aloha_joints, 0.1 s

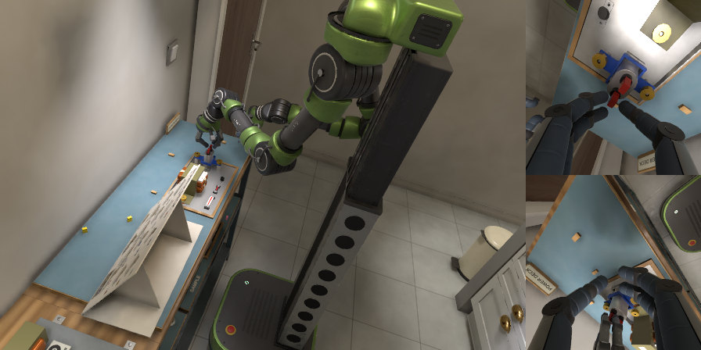R joints 1 -37 123 -35 -36 -125, 359 -262 143, 34 0 -94, -79 54 -29, 13, tips 0 -16 146, 12 15 147, -12 14 146. L joints -47 17 78 -24 -77 -99, 457 -171 130, -9 -29 -95, 87 43 -22, 13, tips 0 16 146, 12 -15 147, -12 -13 147. Torso joints 832. Base. Camera 132 1035 1021, 6 -78 -62, -95 -24 21
[-0.818, 0.296, 1.360, -0.422, -1.351, -1.735, 0.10, 0.000, 0.016, 0.146, 0.012, -0.015, 0.147, -0.012, -0.013, 0.147, 0.013, -0.642, 2.150, -0.612, -0.634, -2.173, 0.10, 0.000, -0.016, 0.146, 0.012, 0.015, 0.147, -0.012, 0.014, 0.146, 0.832, 0.000, 0.000, 0.000]

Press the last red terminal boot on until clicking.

[-0.819, 0.296, 1.373, -0.421, -1.362, -1.739, 0.10, 0.000, 0.016, 0.146, 0.012, -0.015, 0.148, -0.012, -0.014, 0.147, 0.013, -0.642, 2.150, -0.613, -0.634, -2.173, 0.10, 0.000, -0.016, 0.146, 0.012, 0.016, 0.147, -0.012, 0.015, 0.147, 0.832, 0.000, 0.000, 0.000]
